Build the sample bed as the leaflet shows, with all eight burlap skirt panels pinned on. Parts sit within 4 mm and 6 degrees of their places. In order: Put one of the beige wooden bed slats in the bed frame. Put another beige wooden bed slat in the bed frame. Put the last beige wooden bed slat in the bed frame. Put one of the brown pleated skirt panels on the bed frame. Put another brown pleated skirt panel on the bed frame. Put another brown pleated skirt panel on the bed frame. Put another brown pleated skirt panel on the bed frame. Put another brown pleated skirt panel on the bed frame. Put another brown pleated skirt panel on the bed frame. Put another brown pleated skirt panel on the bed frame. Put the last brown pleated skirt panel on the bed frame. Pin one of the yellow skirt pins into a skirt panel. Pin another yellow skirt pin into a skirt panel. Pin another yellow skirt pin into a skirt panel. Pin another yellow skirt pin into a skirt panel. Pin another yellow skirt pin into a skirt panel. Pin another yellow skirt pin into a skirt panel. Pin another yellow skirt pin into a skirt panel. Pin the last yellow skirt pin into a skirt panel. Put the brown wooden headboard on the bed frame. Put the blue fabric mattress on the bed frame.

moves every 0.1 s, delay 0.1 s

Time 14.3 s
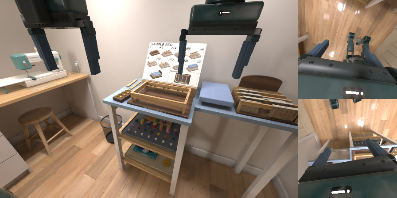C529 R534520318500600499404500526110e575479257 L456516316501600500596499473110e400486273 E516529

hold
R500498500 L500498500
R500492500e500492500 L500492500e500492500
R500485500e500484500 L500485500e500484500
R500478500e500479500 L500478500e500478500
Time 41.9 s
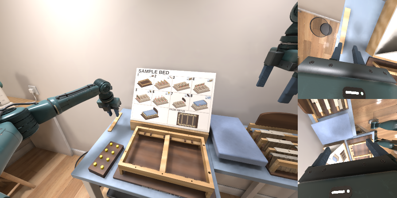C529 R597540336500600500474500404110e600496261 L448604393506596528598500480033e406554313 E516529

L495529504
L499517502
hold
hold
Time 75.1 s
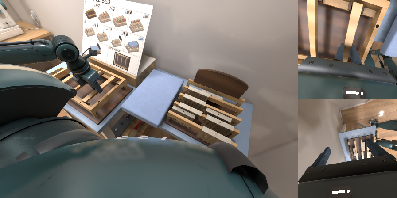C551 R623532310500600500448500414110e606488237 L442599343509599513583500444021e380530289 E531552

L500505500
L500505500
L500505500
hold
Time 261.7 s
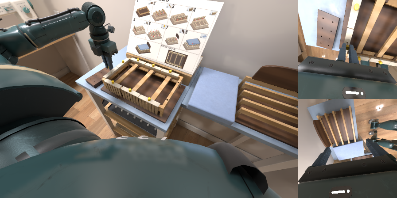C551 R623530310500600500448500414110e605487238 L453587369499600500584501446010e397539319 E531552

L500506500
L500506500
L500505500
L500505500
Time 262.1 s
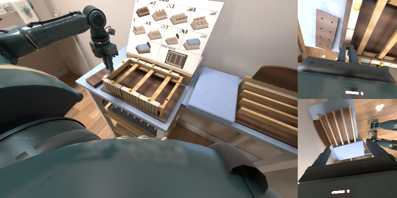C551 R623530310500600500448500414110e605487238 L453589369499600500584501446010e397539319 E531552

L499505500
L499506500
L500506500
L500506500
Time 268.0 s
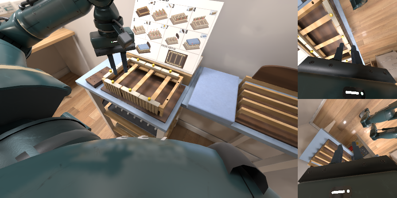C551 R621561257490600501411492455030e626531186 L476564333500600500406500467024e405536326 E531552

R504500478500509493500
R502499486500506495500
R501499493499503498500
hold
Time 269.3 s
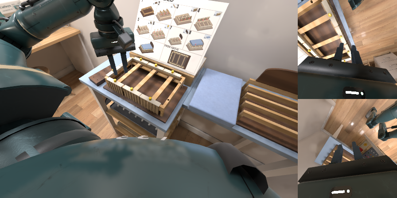C551 R623561246501600502405502469030e623532176 L476565333500600500406500467024e405536326 E531552

B509471552
B510468558
B511466562
B512464565
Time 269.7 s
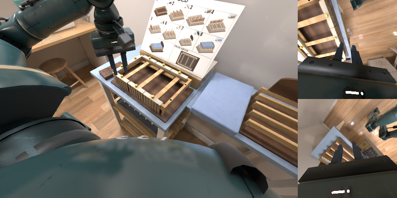C552 R623561246501600501405501469030e623532176 L476565333500600500406500467024e405536326 E531552

B512463567
B512462568
B512463567
B512464564
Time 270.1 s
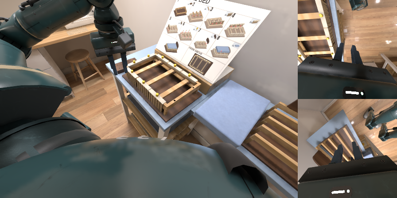C551 R623561246501600501405501469030e623532176 L476565333500600500406500467024e405536326 E531552

B511466561
B510468557
B509471552
B508475545
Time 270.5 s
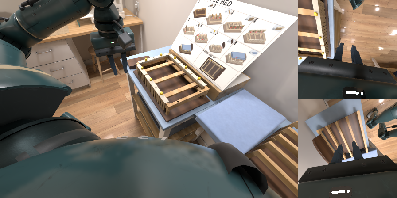C551 R623561246501600501405501469030e623532176 L475565333500600500406500467024e405536326 E531552

B507479537
B505484530
B503488521
B501494512
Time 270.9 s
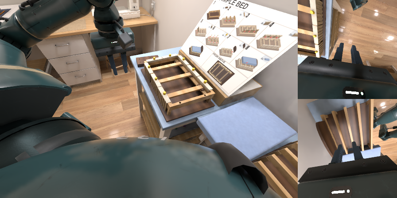C551 R623561246501600501405501469030e623532176 L475565333500600500406500467024e405536326 E531552

hold
hold
hold
R500500500
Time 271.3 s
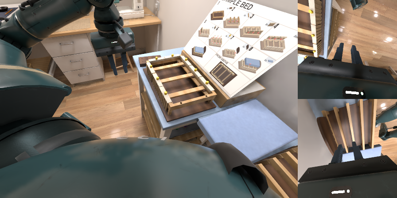C552 R623561246501600501405501469030e623532176 L476565333500600500406500467024e405536326 E531552

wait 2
E495500
E474498
E442495
E407492
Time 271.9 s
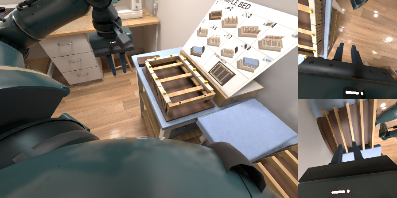C551 R622561250501600502406501467030e624532179 L473565333500600500406500465024e403536324 E530551

E379490
E364489
E362489
E376490
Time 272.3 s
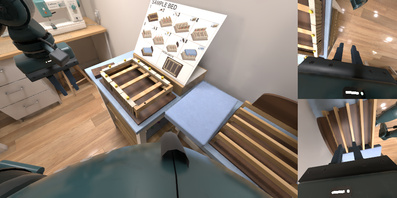C549 R603561300500600502429501429030e635533237 L433565311500600500431500428024e373537273 E505549

E402492
E438495
hold
hold
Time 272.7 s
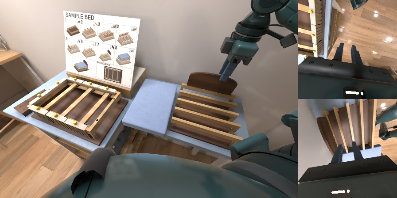C547 R562562338499600502468501405030e619534295 L404566272500600500470500405024e367538211 E478547

hold
hold
hold
hold
R501492503
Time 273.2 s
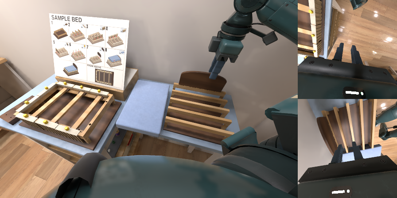C547 R557562340499600502472501404030e616534300 L403566268500600500474500403024e368538206 E476547

R502485508
R503486517
R505492525
R507498529499500500500
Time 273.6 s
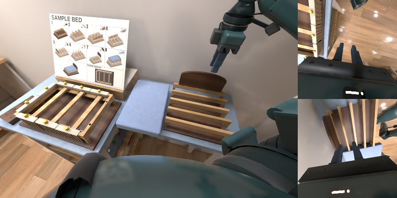C547 R558557345499600502472501404030e614533303 L403566268500600500474500403024e368538206 E476547

R506503528
R505509525
R505513521500501499500
R504517516
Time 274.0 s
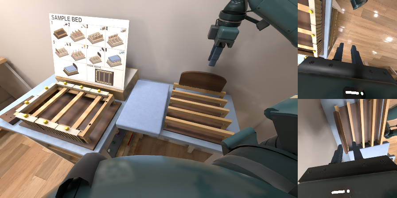C547 R561560356499600500472500404030e611533307 L403566268500600500474500403024e368538206 E476547

R502520513500500500500
R502523508
R501523504500500500500
R500515501
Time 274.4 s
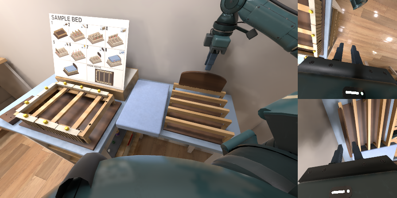C547 R562568361500600500471500404030e610535308 L403566268500600500474500403024e368538206 E476547

hold
R500500500
hold
R500501500
R500509500
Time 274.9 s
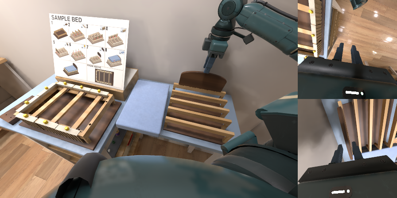C547 R562571361500600500471500404030e611536308 L403566268500600500474500403024e368538206 E476547

R501517500
R501522500
R500520500
R500512500
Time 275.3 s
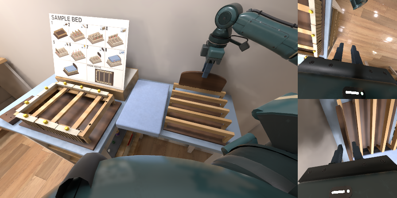C547 R562578361500600500471500404030e611536307 L403566268500600500474500403024e368538206 E476547

R500504500
hold
hold
R500500500500500500470
hold
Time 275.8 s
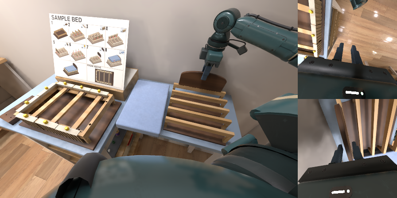C547 R562580361500600500471500404030e612537306 L403566268500600500474500403024e368538206 E476547

hold
hold
hold
hold
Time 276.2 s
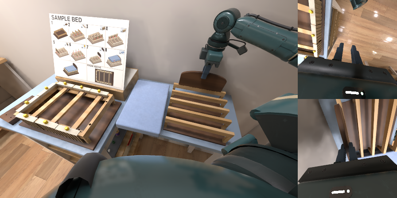C547 R562580361500600500471500404011e612537306 L403566268500600500474500403024e368538206 E476547

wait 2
R500488500
R499476500
R495470498
R488472496500499499500
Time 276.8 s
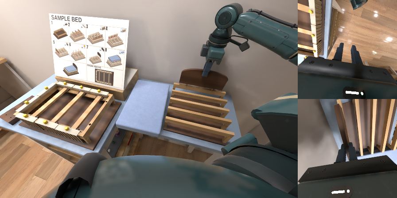C547 R562575361500600500471500404011e611536307 L403566268500600500474500403024e368538206 E476547

R473481491500495499500e488494512
R459490487500490500500
R451496484500483500500
R449499483500479500500
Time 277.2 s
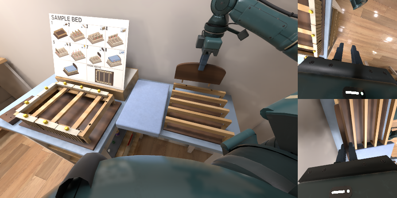C547 R552567358501600500478500402011e607534312 L403566268500600500474500403024e368538206 E476547

R449500482500477500500
R449500483500476501500
R449500483500476501500
R449500483500476500500e465496522
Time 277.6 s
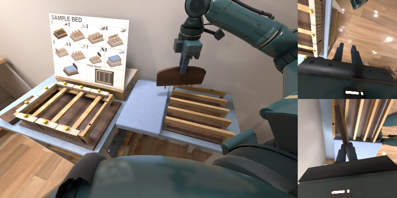C547 R530567350500600500511500401011e595534322 L403566268500600500474500403024e368538206 E476547

R449500483500476500500e462487520
R449499483500476500500e460486518
R449499483500476500500e456493517
R449500483500476500500e456494514
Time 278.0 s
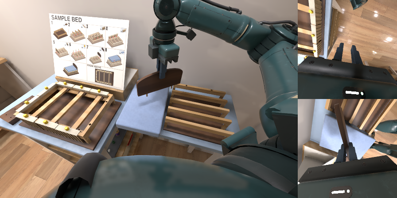C547 R508567343500600500545500410011e580531331 L403566268500600500474500403024e368538206 E476547

R448500483499475501500e456486510
R449499483500476501500e454485507
R449499483500476500500
R449500484500476500500
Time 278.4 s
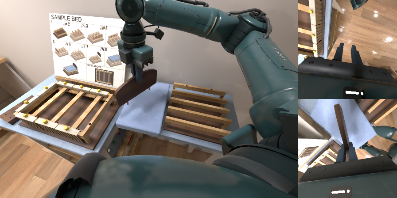C547 R487567336500600500573500432011e560526335 L403566268500600500474500403024e368538206 E476547

R448500483500477500500
R449500483500478501500
R450502483500483501500
R453505485500488501500e454497489
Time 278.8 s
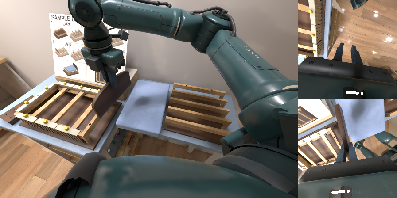C547 R465567329501600500592499460011e538526335 L403566268500600500474500403024e368538206 E476547

R465512488500494500500
R480515493
R492512498
hold
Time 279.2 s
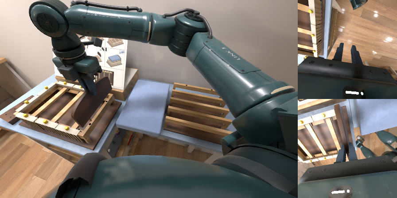C547 R450571324501600500596499471011e524526331 L403566268500600500474500403024e369538206 E476547

R500500500
hold
hold
R498500499500499501500
R496501499
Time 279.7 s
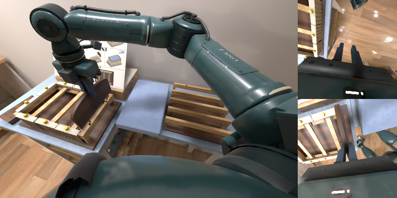C547 R449572323500600500596500471011e523527331 L403566268500600500474500403024e368538206 E476547

R496503499
R498505500
R500505500500500501500
R501505500
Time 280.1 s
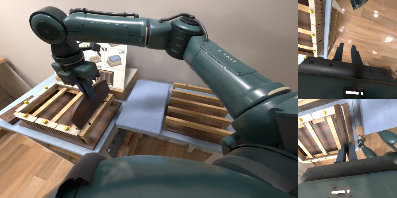C547 R448574323499600500596501472011e522528331 L403566268500600500474500403024e368538206 E476547

R501505500
R500505500
R500505500
R499506500
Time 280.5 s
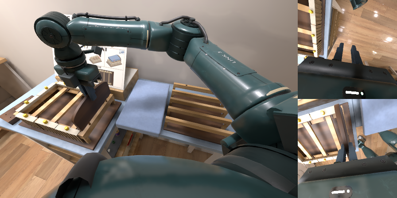C547 R448576323499600500596501472011e523529332 L403566268500600500474500403024e368538206 E476547

R500505500
R500505500
R500505500
R500505500
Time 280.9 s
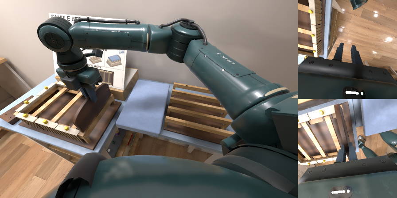C547 R448578323499600500596501472011e523530332 L403566268500600500474500403024e368538206 E476547

R500505500
R500505500
hold
hold
R500500500
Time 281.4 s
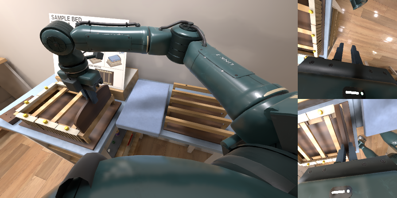C547 R448580323499600500596501472011e523531332 L403566268500600500474500403024e368538206 E476547

hold
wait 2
R500500500500500500520
hold
hold
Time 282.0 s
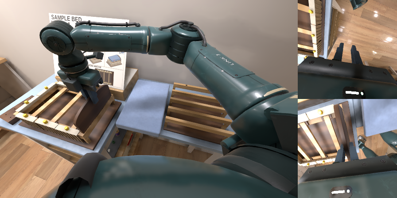C547 R448580323499600500596501472020e523531332 L403566268500600500474500403024e368538206 E476547

hold
hold
hold
hold
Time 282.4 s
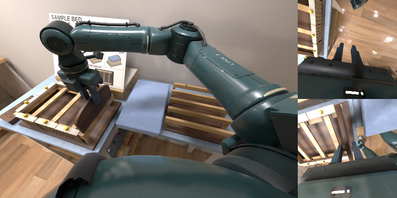C547 R448580323499600500596501472031e523531332 L403566268500600500474500403024e368538206 E476547

hold
hold
hold
hold
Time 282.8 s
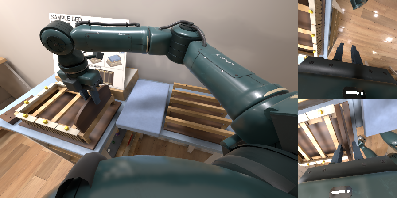C547 R448580323499600500596501472031e523531332 L403566268500600500474500403024e368538206 E476547

hold
R500490500500500500540 L504492505500500500540
R501480500500500500540e499495499 L510484511500500500540e499493522
R506475501500501500540e504487500 L521485523500500500540e499486535
